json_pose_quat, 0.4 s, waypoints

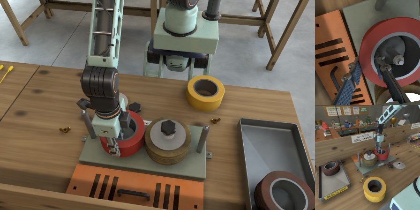R 583 -143 99, 1 0 -100, -100 0 -1, 30. Base. Camera 909 30 729, -63 -9 -77, -15 99 1
{"arm": {"position": [0.583, -0.143, 0.099], "rotation": [0.004, -0.708, 0.707, -0.004], "gripper": 0.030}, "base": [0.000, 0.000, 0.000]}

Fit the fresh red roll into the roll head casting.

{"arm": {"position": [0.582, -0.142, 0.083], "rotation": [-0.002, -0.708, 0.707, 0.001], "gripper": 0.019}}
